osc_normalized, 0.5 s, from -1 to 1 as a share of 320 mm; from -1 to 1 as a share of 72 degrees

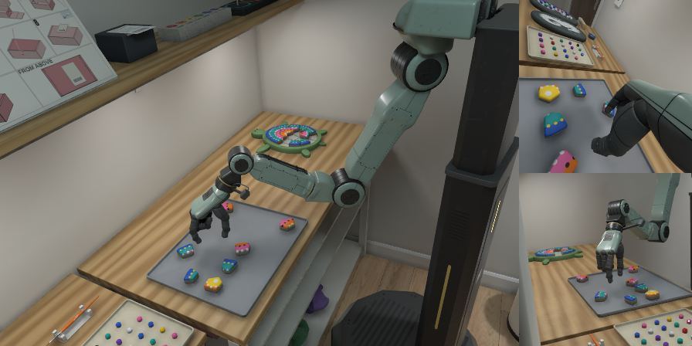R 489 460 70, -3 3 -100, 61 79 1, 40, tips 19 15 149, 19 97 150, 8 53 89, -13 49 80. Base. Camera -294 1056 893, 57 -62 -53, -77 -63 -9

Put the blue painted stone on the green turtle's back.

[-0.072, 0.323, -0.015, -0.011, -0.040, 0.373, 0.30, 0.000, 0.000, 0.000, 0.000, 0.000, 0.000, 0.000, 0.000, 0.000, 0.000, 0.000, 0.000, 0.000, 0.000, 0.000]
